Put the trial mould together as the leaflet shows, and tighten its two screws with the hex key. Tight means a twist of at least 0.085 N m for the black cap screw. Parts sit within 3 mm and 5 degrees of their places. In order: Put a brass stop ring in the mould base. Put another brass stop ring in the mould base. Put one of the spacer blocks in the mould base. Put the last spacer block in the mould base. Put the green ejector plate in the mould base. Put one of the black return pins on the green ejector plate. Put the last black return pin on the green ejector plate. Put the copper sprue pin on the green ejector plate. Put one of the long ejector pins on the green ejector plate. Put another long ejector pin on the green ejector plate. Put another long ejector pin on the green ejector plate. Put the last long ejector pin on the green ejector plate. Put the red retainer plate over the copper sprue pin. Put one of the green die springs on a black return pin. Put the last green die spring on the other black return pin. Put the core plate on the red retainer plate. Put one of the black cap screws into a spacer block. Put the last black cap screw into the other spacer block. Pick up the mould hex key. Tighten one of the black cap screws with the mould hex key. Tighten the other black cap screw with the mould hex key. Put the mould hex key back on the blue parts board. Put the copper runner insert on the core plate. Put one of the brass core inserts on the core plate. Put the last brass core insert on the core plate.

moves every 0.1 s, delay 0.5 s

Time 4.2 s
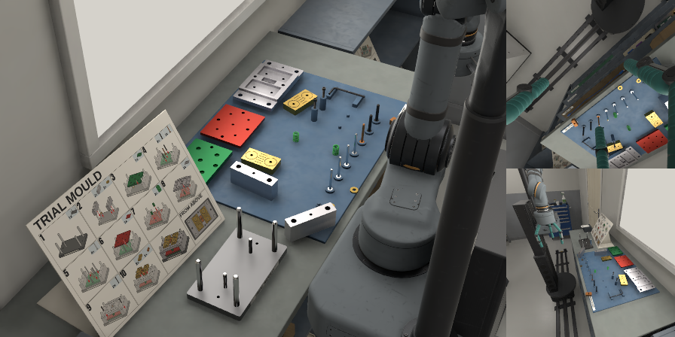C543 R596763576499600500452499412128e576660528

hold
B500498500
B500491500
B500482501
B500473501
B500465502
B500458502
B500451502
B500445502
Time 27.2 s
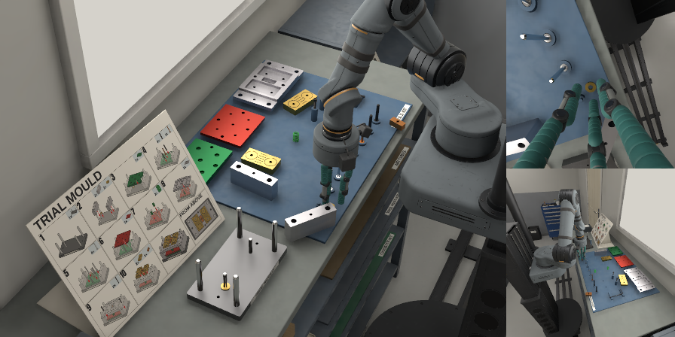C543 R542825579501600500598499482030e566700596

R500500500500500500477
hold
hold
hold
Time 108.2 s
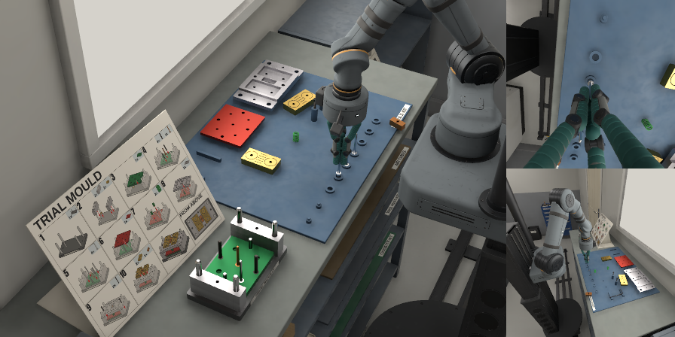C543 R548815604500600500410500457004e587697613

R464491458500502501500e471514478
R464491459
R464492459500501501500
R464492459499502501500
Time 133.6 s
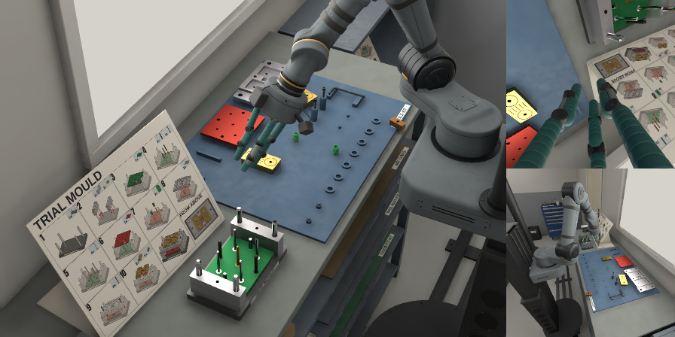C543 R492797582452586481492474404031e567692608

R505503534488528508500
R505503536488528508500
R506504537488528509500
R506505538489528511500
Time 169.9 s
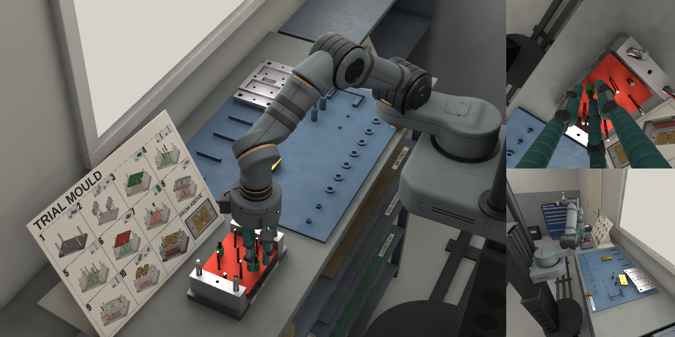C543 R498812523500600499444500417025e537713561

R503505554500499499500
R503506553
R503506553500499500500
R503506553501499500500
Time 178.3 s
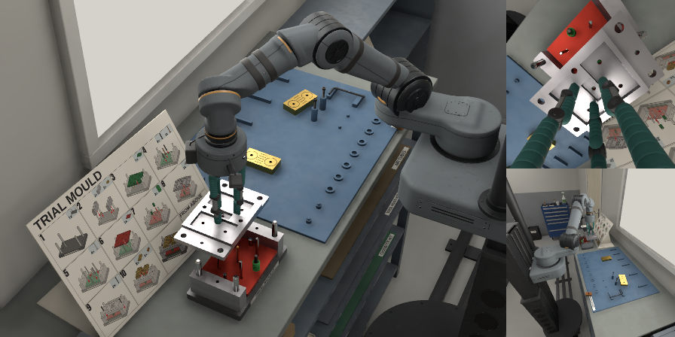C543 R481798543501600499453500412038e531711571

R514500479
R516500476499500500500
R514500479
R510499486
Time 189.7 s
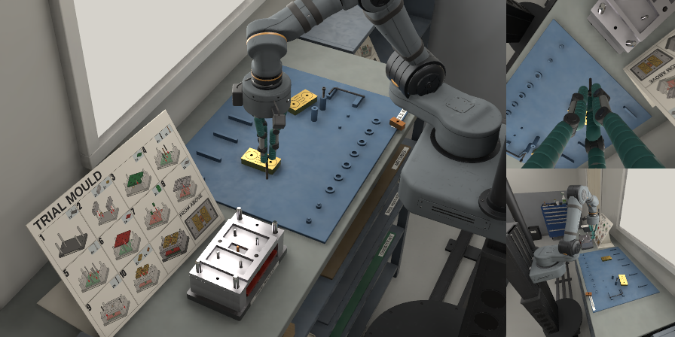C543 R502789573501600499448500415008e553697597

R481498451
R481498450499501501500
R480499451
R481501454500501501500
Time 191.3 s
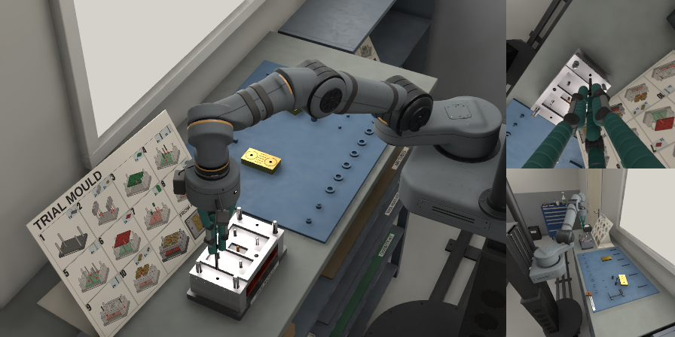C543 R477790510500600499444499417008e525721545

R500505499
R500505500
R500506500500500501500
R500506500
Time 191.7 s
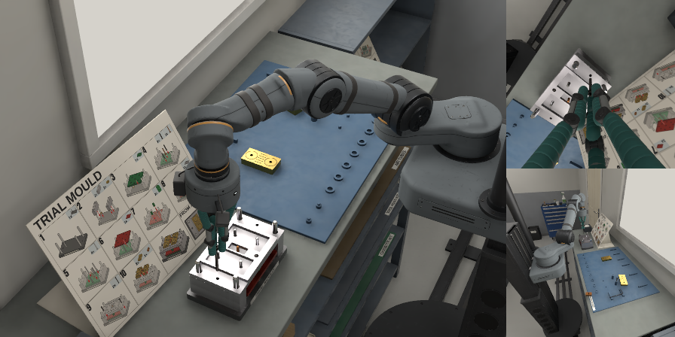C543 R478791510500600499444499417008e525721545

R500505500
R500505500
R500505500
R500505500
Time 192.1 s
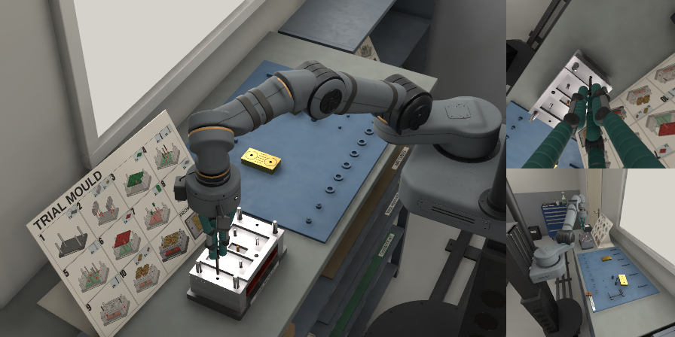C543 R478794510500600499444499417008e525722546

R500506500
R500506500e499506502
R500505500
R500505500
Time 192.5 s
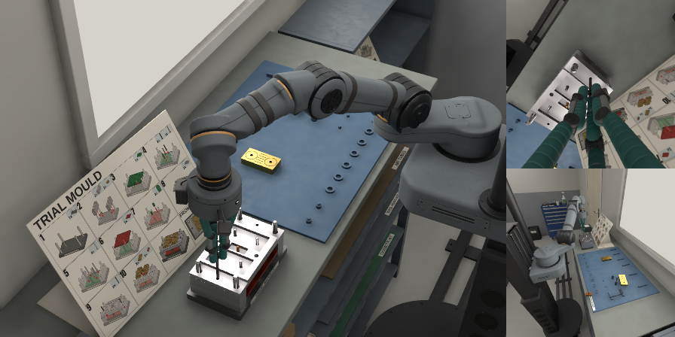C543 R478796509499600499444499417008e525722546

R500504500
hold
hold
R500501500
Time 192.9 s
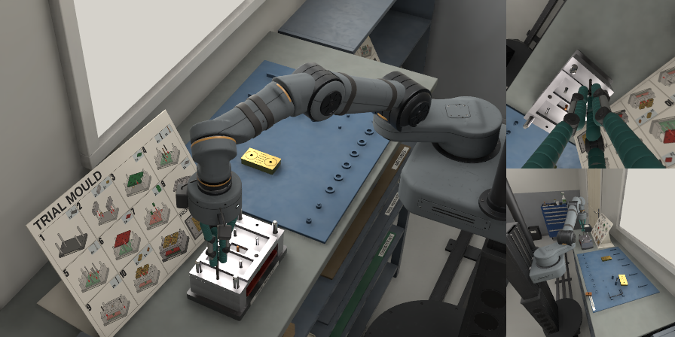C543 R478799510499600499444499417008e525723547

R500507500
R500515500
R500521500
R499522500
R500517499
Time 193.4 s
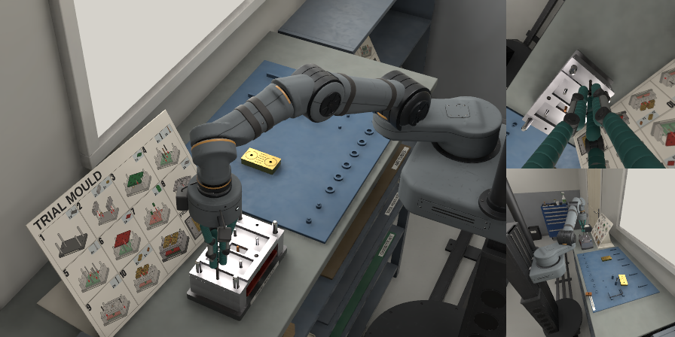C543 R478800510499600499444499417008e525724547

R500511500500500500512
R500505500
R500502500
hold
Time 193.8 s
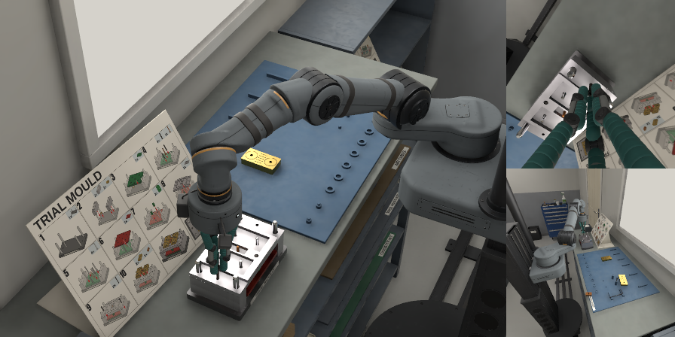C543 R478806510499600499444499417008e524727547

hold
hold
R501492502
R502483505
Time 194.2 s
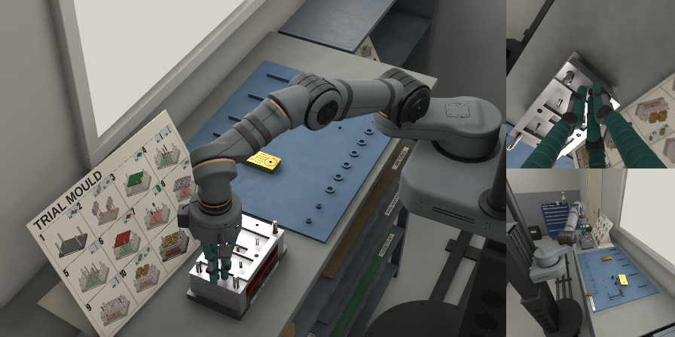C543 R478811509500600499444499417016e524729547

R506477517
R511476529500499500507
R516481541
R519489548
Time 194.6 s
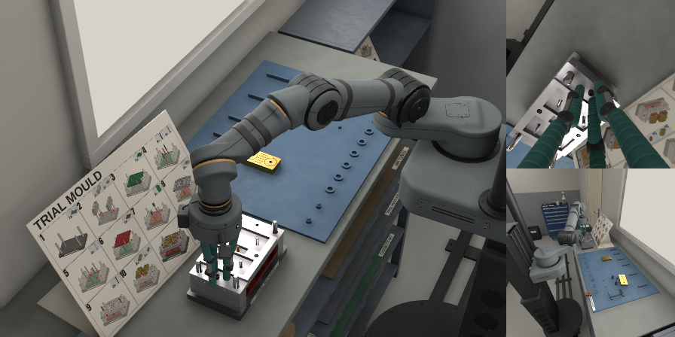C543 R478810510500600499444499417020e524728547

R520496550
R520501550500499499500
R520502549
R520502550501499499500
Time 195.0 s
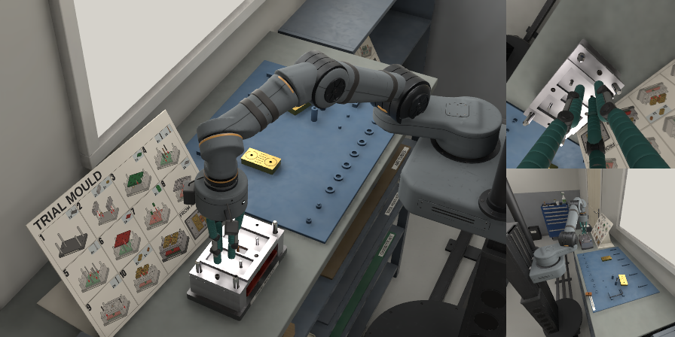C543 R481802519499600499445498416022e527721554

R520502550501499499500
R520502550500499499500
R520501550e520491534
R520501550501499499500
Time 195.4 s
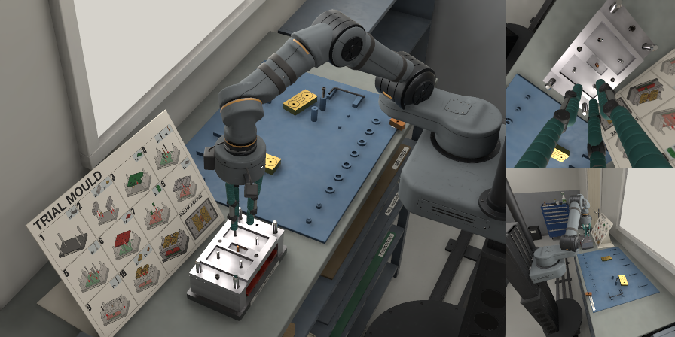C543 R490800541499600498446498416027e537711572

R520502549
R519502549
R519502549500499499500
R519502550
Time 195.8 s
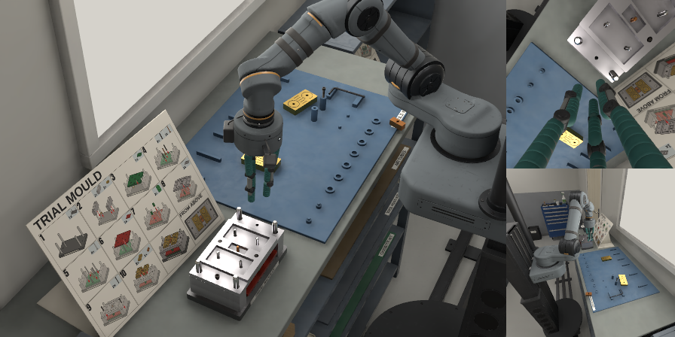C543 R499801563499600498447498415027e546704588

R519502550501499499500
R520502550
R520502550
R519502550500499499500
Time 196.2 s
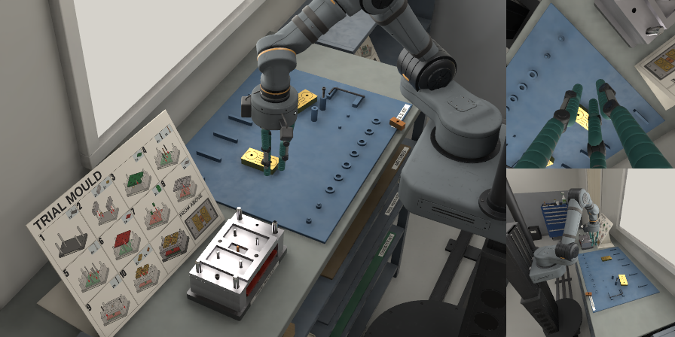C543 R508802585499600499448498415027e556700602

R519502550
R519502549
R520502549501499500500
R520502550
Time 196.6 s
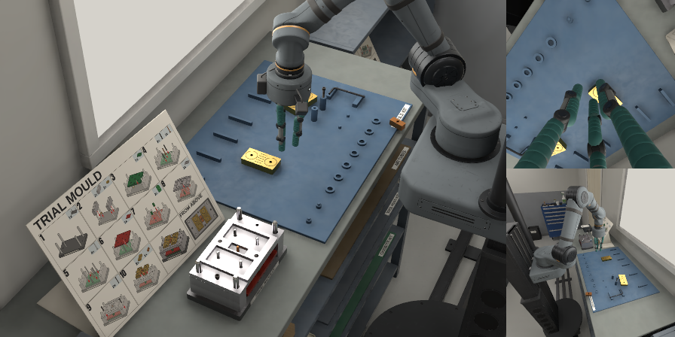C543 R517803607499600499449499414027e565696614

R520502550501499499500
R519502550e512506522
R519502550
R520503549
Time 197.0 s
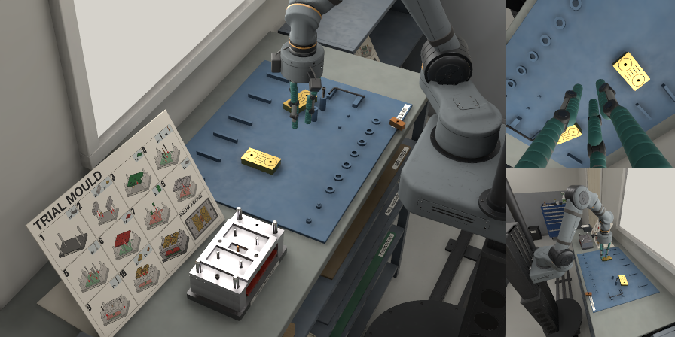C543 R525804629500600498450498413027e573695624

R518505546501499500500
R515507541
R511508529
R507509517
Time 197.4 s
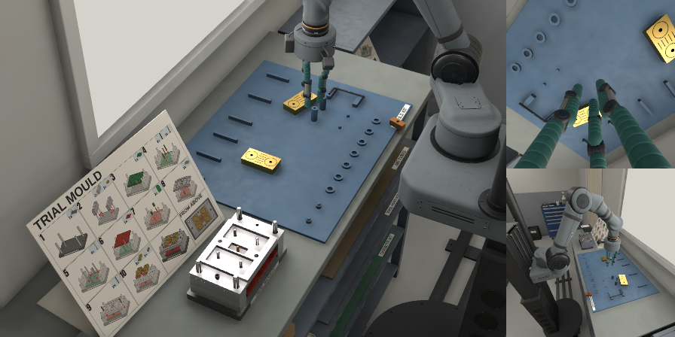C543 R534805651500600498451499413027e579696634

R502505507
R500502502
R500500500
hold
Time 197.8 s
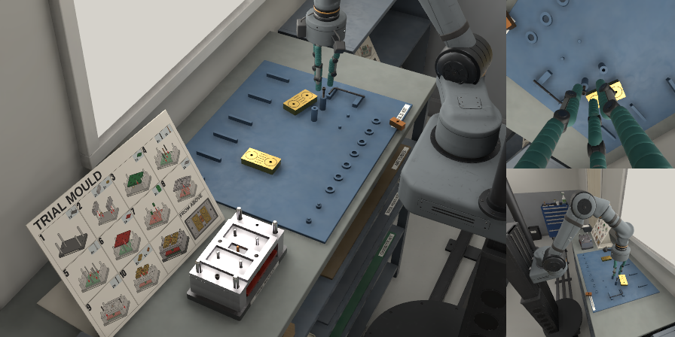C543 R542807670500600498452499412027e583699644

R500500500
R500505500
R500510500
R500511500
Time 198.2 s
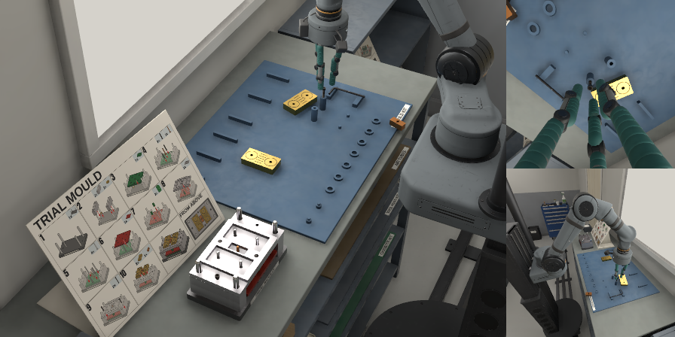C543 R543809673500600499452499412027e583700647

R501510499
R500506500
R500502500
hold
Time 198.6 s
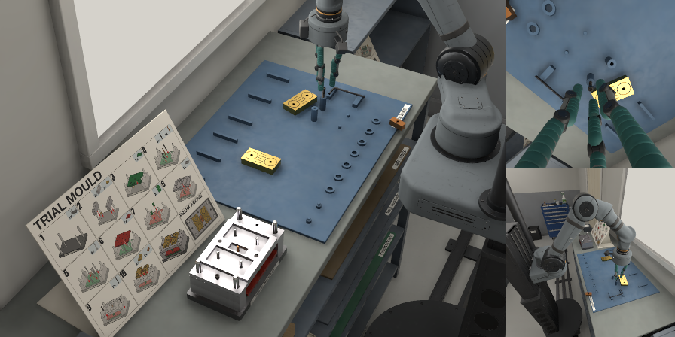C543 R543811673500600499452499412027e582701647

R500500500500500500473
hold
hold
hold
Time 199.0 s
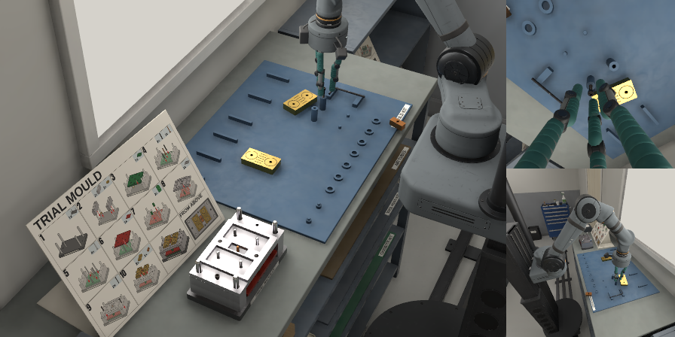C543 R543814673500600499452499412027e581702648

hold
hold
hold
hold
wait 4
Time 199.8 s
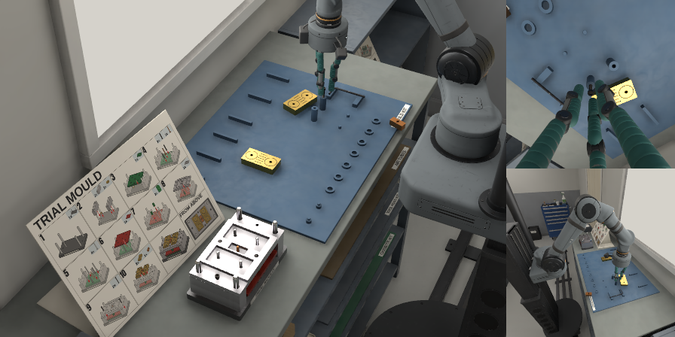C543 R543814673500600499452499412020e581702648

hold
hold
R500491500
R500480500
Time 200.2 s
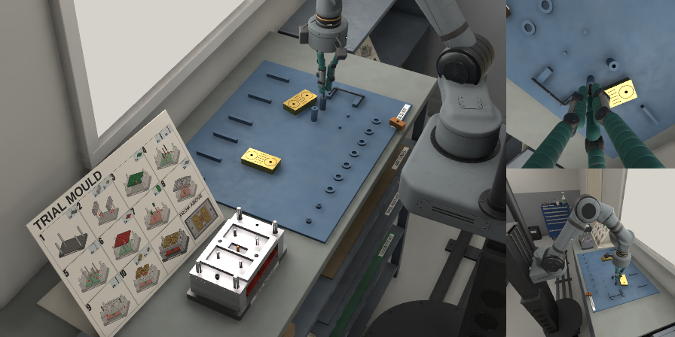C543 R543814673500600499452499412008e581702648

R501467499
R500458497500499500500
R494461483500495499500
R489472468500491499500
R484484456500489499500
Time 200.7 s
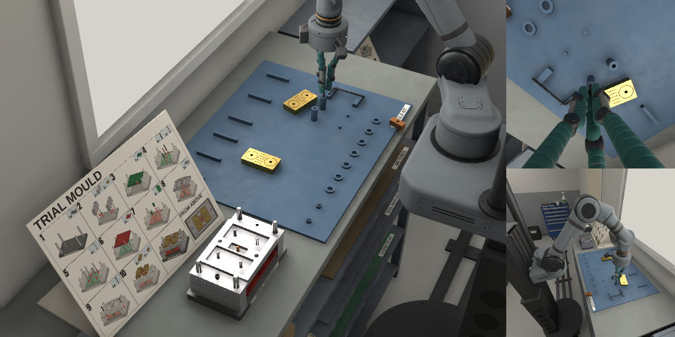C543 R543813673500600499452499412008e582701647

R482492449499487499500
R481496447499486500500
R481497447499486500500
R482497447499486500500
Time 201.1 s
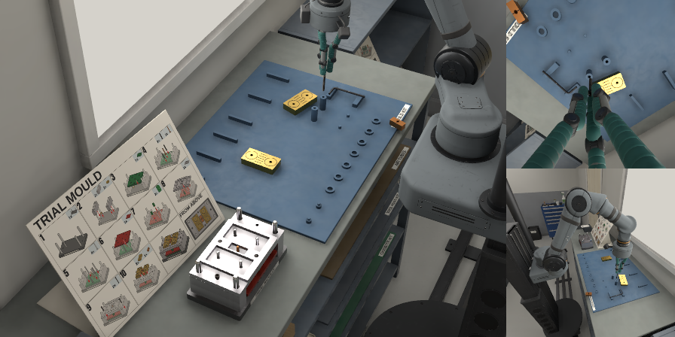C543 R543796670499600499455499411008e587695642

R481497448499486500500
R481498448499486500500
R481498447500487500500
R482497447500487501500e485505482
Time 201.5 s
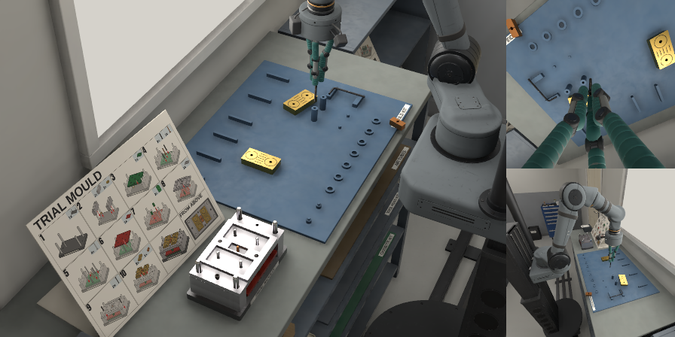C543 R535792649500600500473500404008e585692632

R482497448499486501500
R483497449499486500500
R481497448499486500500
R480498447499486500500
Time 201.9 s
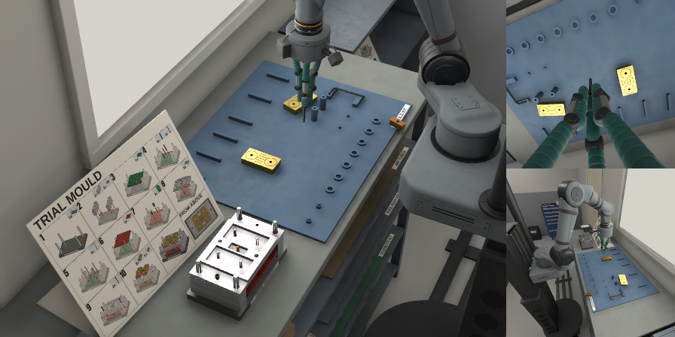C543 R526790626500600500494500400008e580691623

R481497448500487501500
R482497449500487501500
R482497448499486500500
R481498448499486500500
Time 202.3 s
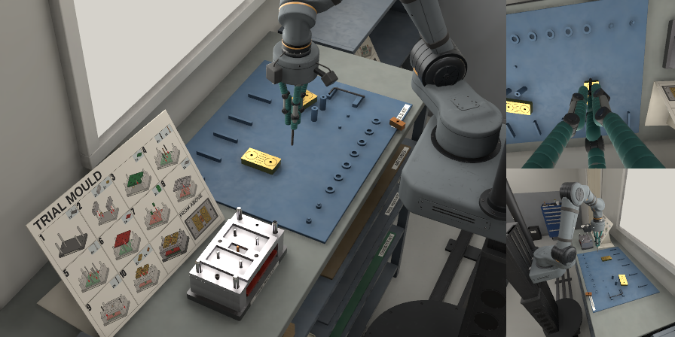C543 R518789603500600500516500401008e572693614

R481499448500487501500
R483501451500487501500
R485503456500488501500
R488506469499492501500
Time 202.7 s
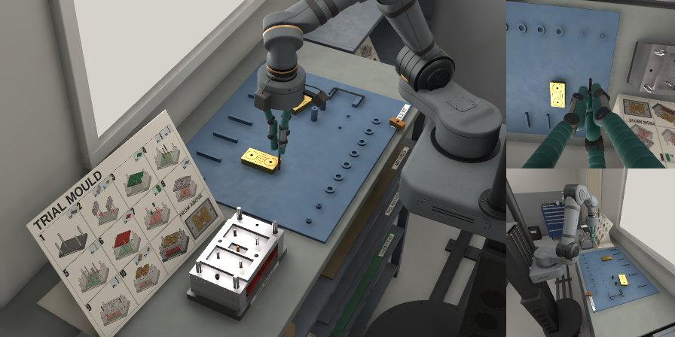C543 R510788580500600501536501407008e561695602

R493507482499495501500
R497505493
hold
hold
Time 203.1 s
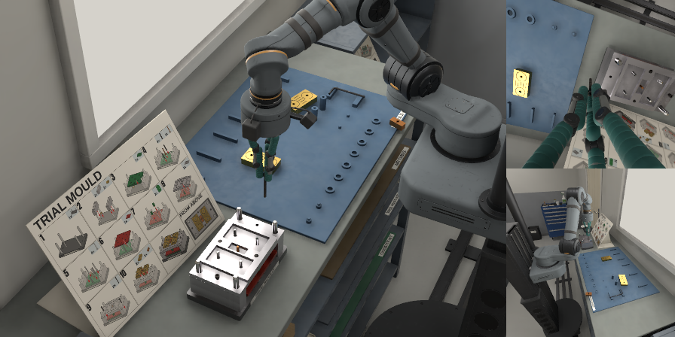C543 R502787557501600501554500416008e550700588

hold
hold
R500502500
R500504500
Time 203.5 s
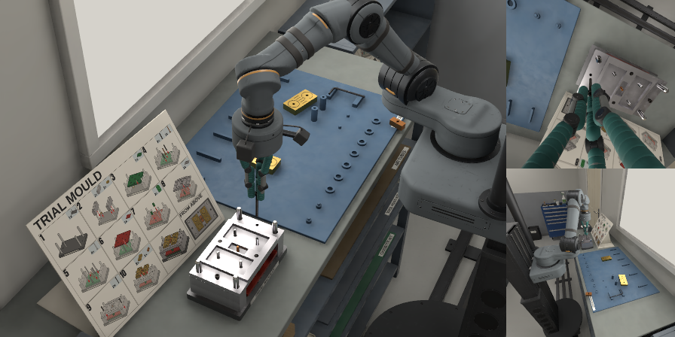C543 R498790547500600500562500421008e545703581

R500506500
R500506500500500499500
R500506500
R500505500
R500505500
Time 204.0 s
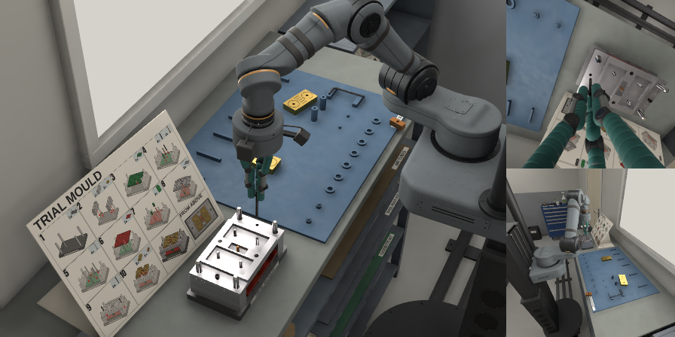C543 R498790547500600500562500421008e546703581

R501505500
R501506500
R500506500
R500506500
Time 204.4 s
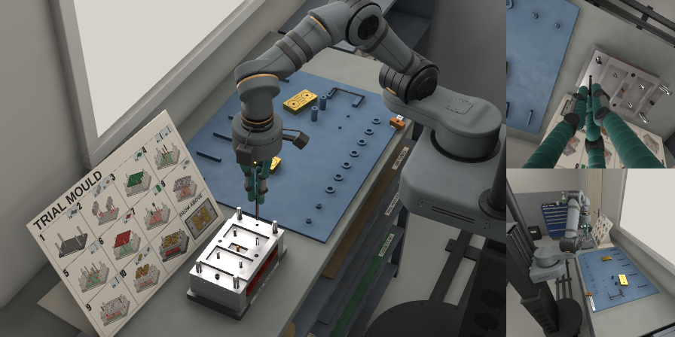C543 R498793547501600500562500421008e545704580

R500505500
R500505500499500500500
R500505500
R500506501
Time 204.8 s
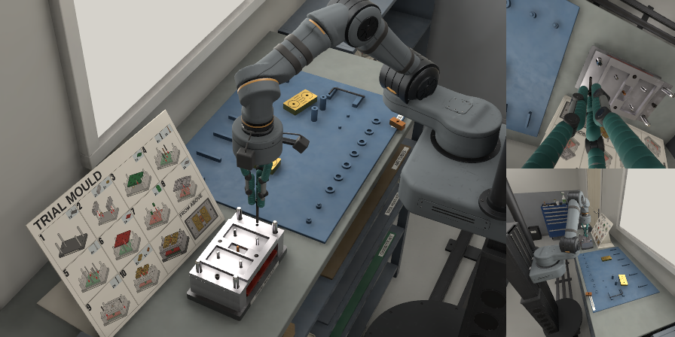C543 R498795547500600500562500421008e544705580

R500506500
hold
R500501500
hold
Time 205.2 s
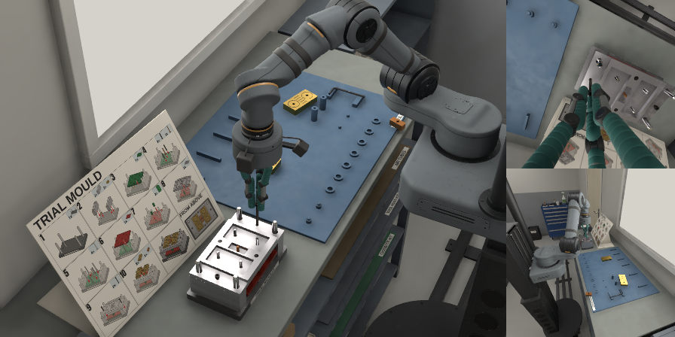C543 R498798547501600500562499421008e544706580

hold
R500507500
R500515500
R500521500
